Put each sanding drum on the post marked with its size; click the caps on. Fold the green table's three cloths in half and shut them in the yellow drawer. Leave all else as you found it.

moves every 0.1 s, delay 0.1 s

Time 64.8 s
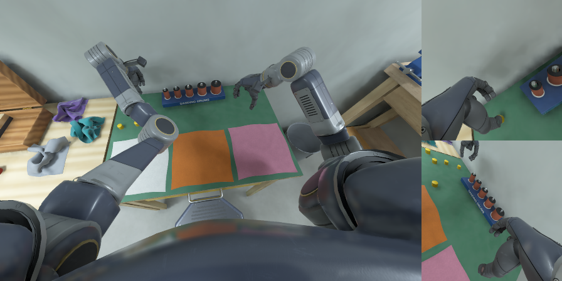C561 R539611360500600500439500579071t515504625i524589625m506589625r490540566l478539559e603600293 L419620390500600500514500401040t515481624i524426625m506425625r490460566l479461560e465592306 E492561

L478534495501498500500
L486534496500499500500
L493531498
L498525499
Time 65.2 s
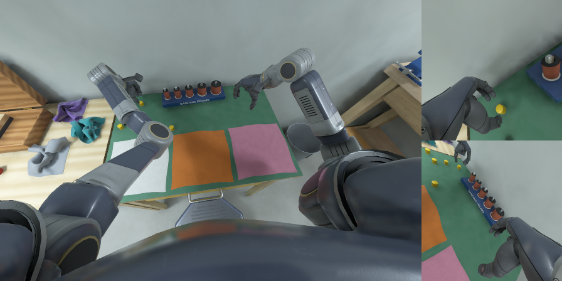C561 R539611360500600500439500579071t515504625i524589625m506589625r490540566l478539559e603601293 L410636389501600500517500401040t515481624i524426625m506425625r490460566l479461560e460597304 E492561

L500519499
L500511499
hold
L500500498
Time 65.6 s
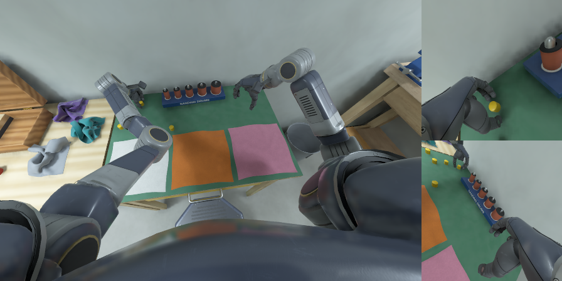C561 R539611360500600500439500579071t515504625i524589625m506589625r490540566l478539559e603601293 L410643389500600500517500401040t515481624i524426625m506425625r490460566l479461560e459600303 E492561

hold
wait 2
Lt500496500i500504500m501503500
Lt500495500m501504500
Lt500495500i500504500m500504500
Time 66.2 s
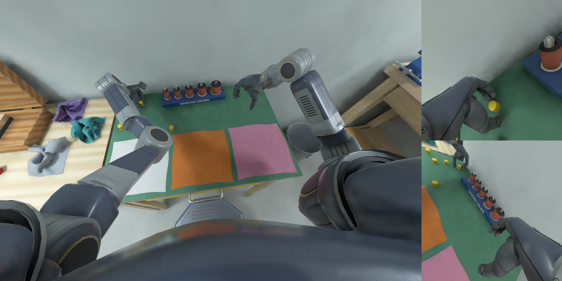C561 R539611360500600500439500579071t515504625i524589625m506589625r490540566l478539559e603601293 L410643389500600500517500401039t515480624i524426625m506426625r490460566l479461560e459600302 E492561

Lt500496500i500504500m500504500
Lt500496500i500504500m500504500
Lt500496500i500504500m500504500
Lt500496500i500504500m500504500
